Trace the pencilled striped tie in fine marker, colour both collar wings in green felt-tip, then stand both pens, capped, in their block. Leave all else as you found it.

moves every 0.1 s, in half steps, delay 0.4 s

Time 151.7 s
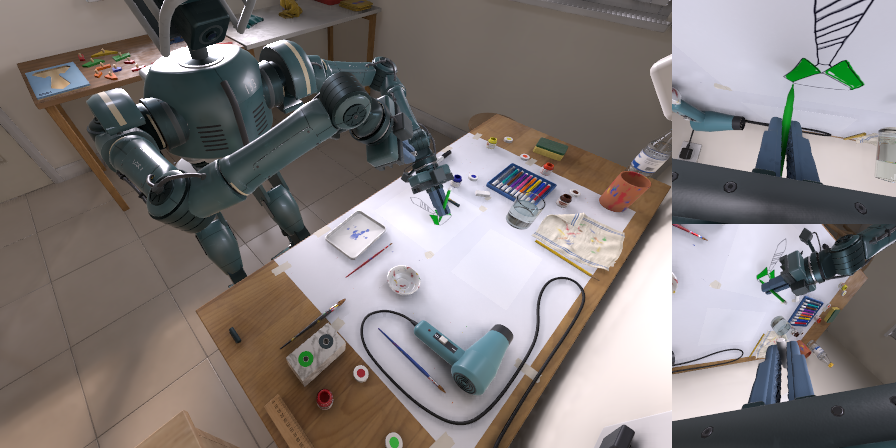C549 R535593376560572535499456590008e437587340 L576657396535559427590500543007e537607506

L501492530
L501494518
L500498508
hold
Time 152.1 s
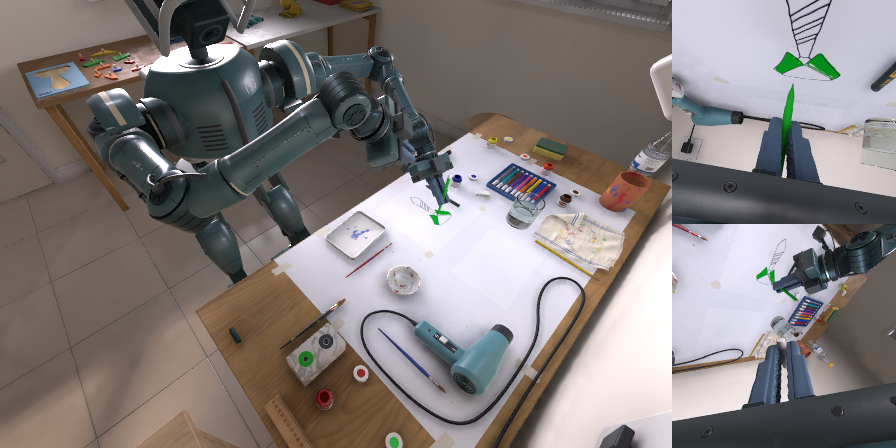C549 R535593376560572535499456590008e437587340 L576652403535559427590500543007e534600512

hold
L506510497
L510520493
L513526490
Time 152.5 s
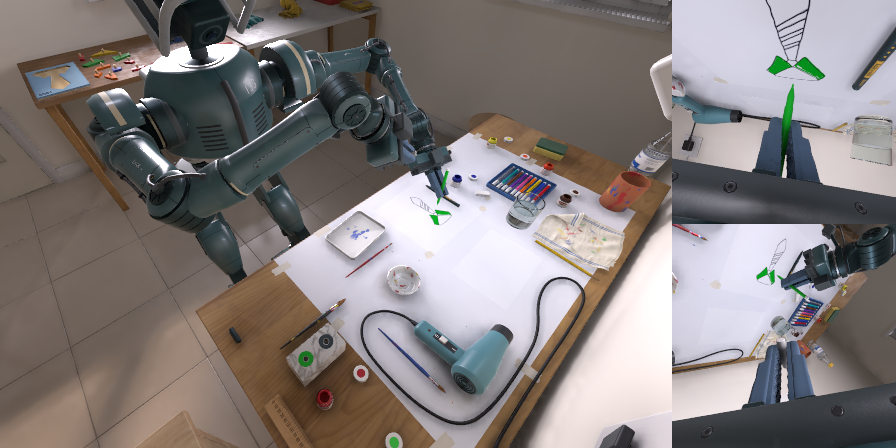C549 R535593376560572535499456590008e437587340 L576651408535559427590500543007e532597516

L516526491
L513520493
L507512496
L504508499
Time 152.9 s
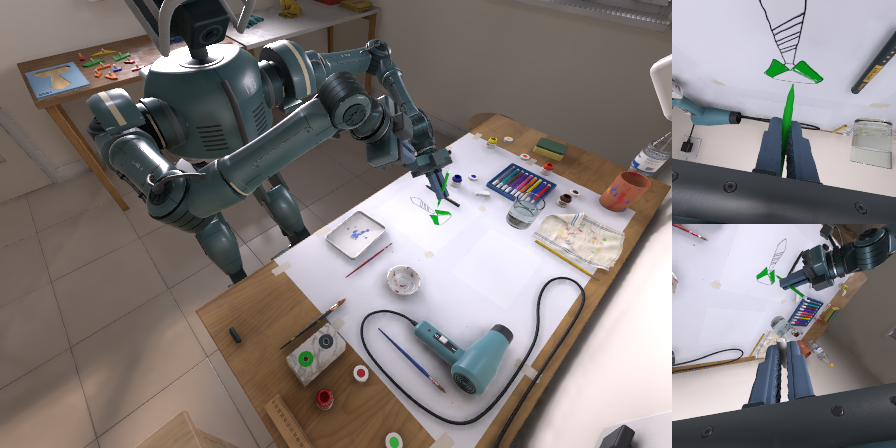C549 R535593376560572535499456590008e437587340 L577653407535559427590500543007e533598515

L501506499
hold
hold
L496502501
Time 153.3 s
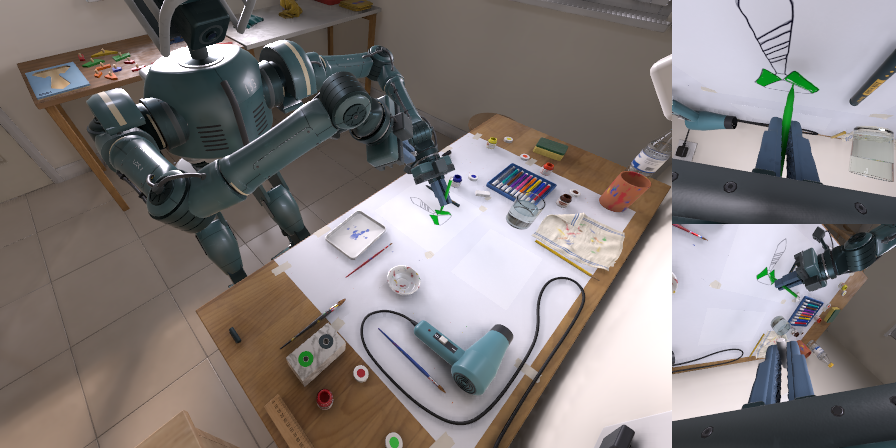C549 R535593376560572535499456590008e437587340 L579657406535559427590500543007e534601512

L491502503
L490502501
L490502501
L492502500
